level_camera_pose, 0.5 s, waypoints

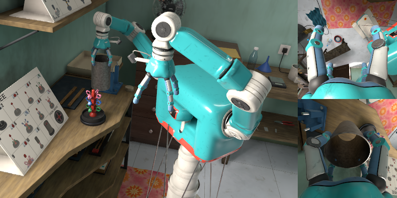R -186 588 1388, -1 100 0, -56 0 -83, 95, tips 0 -55 123, 55 0 124, 0 53 123, -53 0 123. L 69 419 759, 0 100 0, -52 0 86, 126, tips 0 73 123, 73 0 123, 0 -73 123, -73 0 123. Base. Camera 1679, 5 49 87, 99 -10 0
R453647597499600500444500417095t500500500i500500500m500500500r500500500 L517605440500600500448500586126t500500500i500500500m500500500r500500500 B500500500

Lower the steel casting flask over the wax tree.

R451629572500600500473500404080t500527497i460500493m500459492r541500492
